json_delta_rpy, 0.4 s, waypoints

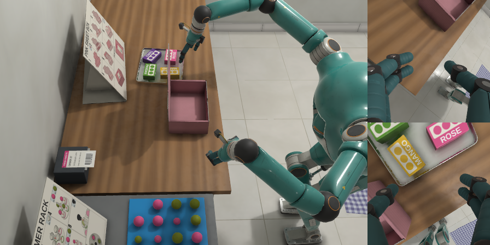R 670 -357 925, 22 -15 -96, -54 -84 1, 95, tips 0 -57 145, 12 55 147, -12 55 147. L 587 238 975, 20 -62 -76, -77 -57 27, 48, tips 0 33 145, 12 -31 146, -12 -32 147. Base. Camera 779 1124 2094, -5 -67 -74, -100 4 3

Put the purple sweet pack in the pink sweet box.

{"right": {"position": {"x": 0.1, "y": 0.2, "z": -0.1}, "thumb": {"thumb_x": 0.0, "thumb_y": 0.5, "thumb_z": 0.0}, "index": {"index_x": 0.0, "index_y": 0.1, "index_z": -0.1}, "middle": {"middle_x": 0.0, "middle_y": 0.1, "middle_z": 0.0}}, "left": {"position": {"x": 0.7, "y": 0.3, "z": -0.3}, "rotation": {"roll": 0.1, "pitch": 0.1, "yaw": 0.1}, "thumb": {"thumb_x": 0.0, "thumb_y": 0.1, "thumb_z": 0.0}, "index": {"index_x": 0.0, "index_y": -0.1, "index_z": -0.1}, "middle": {"middle_x": 0.0, "middle_y": -0.1, "middle_z": -0.1}}, "base": {"forward": 12.2, "left": -8.1, "turn_left": 0.0}}
